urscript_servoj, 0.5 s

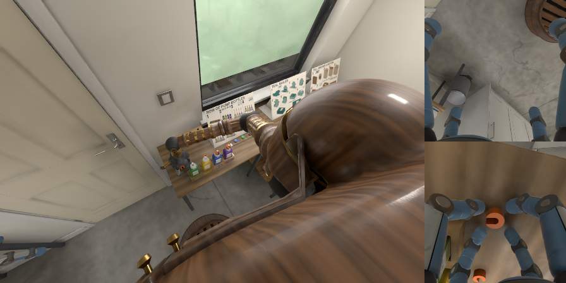R joints 44 57 -113 101 52 -78 107, 551 -107 824, 0 0 -100, 79 -62 0, 51, tips 0 -35 178, 36 0 179, 0 35 179, -34 0 179. L joints -75 -66 103 137 82 -116 117, 366 516 1193, 0 0 -100, 0 -100 0, 195, tips 0 110 179, 110 0 179, 0 -110 179, -110 0 179. Torso joints 499. Base. Head -35 55. Camera 94 -39 1732, 47 -33 -82, -57 -82 0
servoj([0.7626, 0.9963, -1.9652, 1.7665, 0.9149, -1.3569, 1.8595]) # right
rq_move(188) # right
set_thumb([0.000, -0.035, 0.178]) # right
set_index([0.036, 0.000, 0.179]) # right
set_middle([0.000, 0.035, 0.179]) # right
set_ring([-0.034, 0.000, 0.179]) # right
servoj([-1.3042, -1.1557, 1.7926, 2.3936, 1.4300, -2.0161, 2.0485]) # left
rq_move(0) # left
set_thumb([0.000, 0.110, 0.179]) # left
set_index([0.110, 0.000, 0.179]) # left
set_middle([0.000, -0.110, 0.179]) # left
set_ring([-0.110, 0.000, 0.179]) # left
set_torso([0.499])
set_base([0.000, 0.000, 0.0000])
set_head([-0.6074, 0.9631])

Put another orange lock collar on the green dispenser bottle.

servoj([0.7600, 0.9964, -1.9760, 1.7578, 0.9110, -1.3406, 1.8612]) # right
rq_move(210) # right
set_thumb([0.000, -0.027, 0.178]) # right
set_index([0.027, 0.000, 0.179]) # right
set_middle([0.001, 0.026, 0.179]) # right
set_ring([-0.023, 0.000, 0.178]) # right
set_base([0.000, 0.000, -0.0004])
